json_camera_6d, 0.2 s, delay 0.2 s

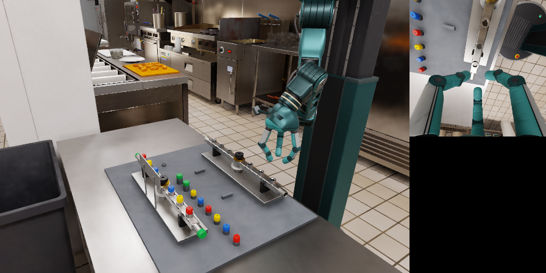R 218 57 852, -1 91 41, 97 -9 22, 33, tips 0 -25 152, 22 13 153, -21 12 152. Base. Camera 571, 0 -91 -41
{"arm": {"position": [0.218, 0.057, 0.852], "rotation": [-0.244, -0.399, 0.884, 0.970, -0.094, 0.225], "gripper": 0.033, "thumb": [0.000, -0.025, 0.152], "index": [0.022, 0.013, 0.153], "middle": [-0.021, 0.012, 0.152]}, "base": [0.000, 0.000, 0.000]}

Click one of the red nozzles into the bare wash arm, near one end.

{"arm": {"position": [0.217, 0.057, 0.853], "rotation": [-0.244, -0.398, 0.885, 0.970, -0.094, 0.225], "gripper": 0.033, "thumb": [0.000, -0.025, 0.152], "index": [0.022, 0.013, 0.153], "middle": [-0.022, 0.012, 0.152]}, "base": [0.000, 0.000, 0.048]}
